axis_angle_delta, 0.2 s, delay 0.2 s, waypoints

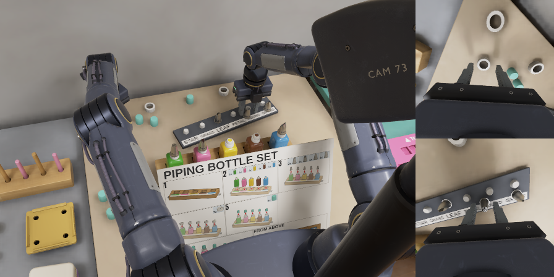R 639 -175 44, 0 0 -100, 0 -100 0, 38. L 685 252 43, 0 0 -100, 50 -86 0, 52. Base. Camera -133 235 951, 59 -21 -78, -28 -96 5

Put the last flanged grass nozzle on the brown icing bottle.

right position: 0.1 0.0 -0.8; rotation: 0.91 0.41 0.10 0.3; gripper: 0.0
left position: 0.0 0.1 -0.1
base: 0.0 0.0 0.0
